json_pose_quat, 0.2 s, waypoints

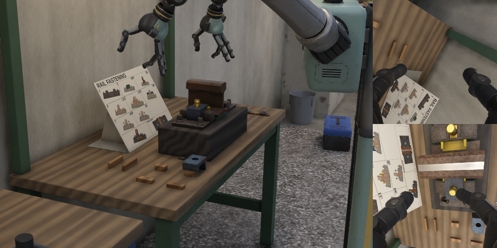R 508 -227 381, 23 -21 -95, -93 23 -28, 53, tips 0 -37 145, 23 102 129, 0 34 147, -23 103 129. L 650 255 441, 57 2 -82, 80 20 56, 72, tips 0 46 145, 23 -102 130, 0 -44 147, -23 -102 129. Base. Camera 146 1894 752, 19 -94 -30, -98 -20 0
{"right": {"position": [0.508, -0.227, 0.381], "rotation": [0.028, -0.601, 0.783, -0.158], "gripper": 0.053, "thumb": [0.000, -0.037, 0.145], "index": [0.023, 0.102, 0.129], "middle": [0.000, 0.034, 0.147], "ring": [-0.023, 0.103, 0.129]}, "left": {"position": [0.650, 0.255, 0.441], "rotation": [0.225, 0.602, 0.741, 0.195], "gripper": 0.072, "thumb": [0.000, 0.046, 0.145], "index": [0.023, -0.102, 0.130], "middle": [0.000, -0.044, 0.147], "ring": [-0.023, -0.102, 0.129]}, "base": [0.000, 0.000, 0.000]}

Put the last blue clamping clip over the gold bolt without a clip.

{"right": {"rotation": [0.029, -0.602, 0.783, -0.158], "index": [0.023, 0.103, 0.129], "middle": [0.000, 0.035, 0.147], "ring": [-0.023, 0.104, 0.128]}, "left": {"rotation": [0.224, 0.601, 0.741, 0.195], "thumb": [0.000, 0.045, 0.145], "index": [0.023, -0.103, 0.129], "ring": [-0.023, -0.103, 0.130]}, "base": [-0.014, -0.046, -0.027]}
